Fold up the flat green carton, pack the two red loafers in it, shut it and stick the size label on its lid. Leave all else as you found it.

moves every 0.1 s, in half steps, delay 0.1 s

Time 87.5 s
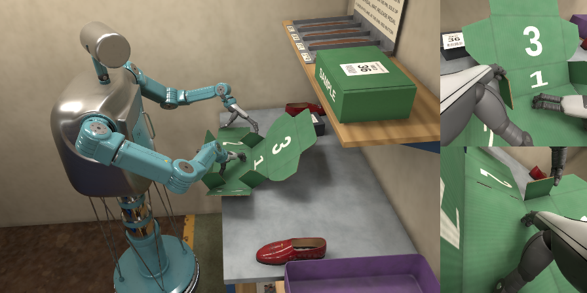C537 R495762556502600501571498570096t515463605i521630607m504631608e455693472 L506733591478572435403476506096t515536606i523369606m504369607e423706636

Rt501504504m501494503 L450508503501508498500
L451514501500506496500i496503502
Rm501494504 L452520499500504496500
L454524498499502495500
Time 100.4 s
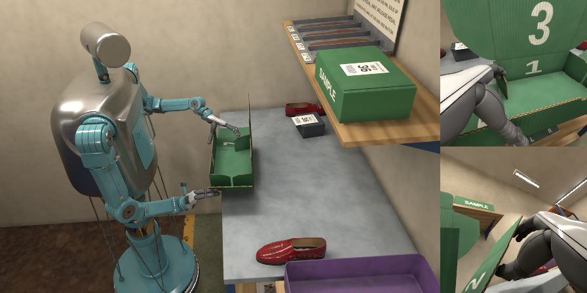C537 R480743503600493506498420440064t515507624i521587626m504587625e395727472 L485743589501576435400501501096t500511620i522370606m503368607e391713638

R502480515463496499500
R502480515463496499500
R504482516463496499500
R502482515463496499500
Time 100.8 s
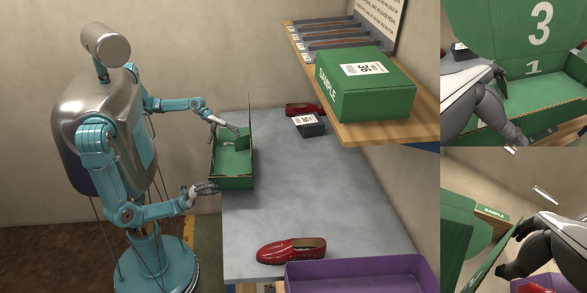C537 R480739506599494510498407464064t515507624i521586626m504587625e395726465 L485743589501576435400501501096t500511620i522370606m503368607e391713638

R502484515465494500500
R502484515465492500500
R503488518465490500500
R502490520468490499500i502499500
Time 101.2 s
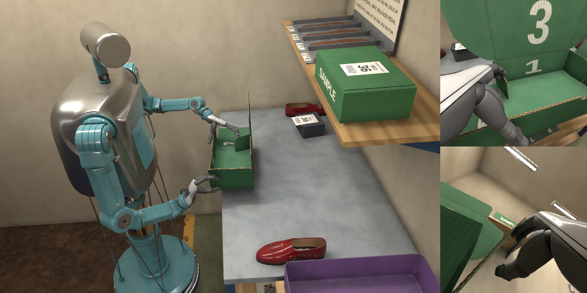C537 R480736509599497515499401485064t515507624i520587625m504587625e394725460 L485743589501576435400501501096t499511620i522369606m504368607e391713638

R502494515479492499500i502499500
R502496508491496499500i503500500
hold
hold
